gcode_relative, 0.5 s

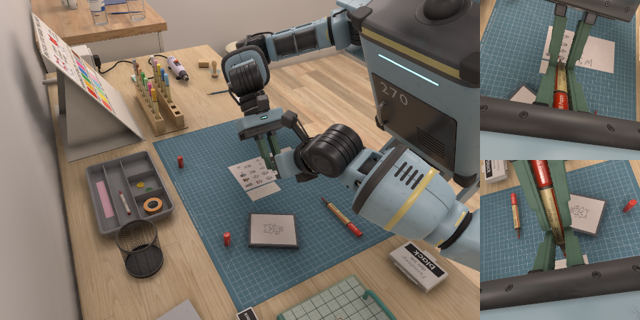R 489 -28 135, 0 70 -71, 100 1 0, 14. L 489 -4 150, 1 -71 -70, -100 -2 0, 16. Base. Camera 829 465 652, -34 -68 -65, -90 44 1

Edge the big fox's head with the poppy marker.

T1 G91 G1 X-0.1 Y-0.4 Z0.3 A0.1 B0.3 C-0.4 S34.4
T2 G91 G1 X0.1 Y1.0 Z-0.2 A0.0 B0.0 C0.0 S0.0
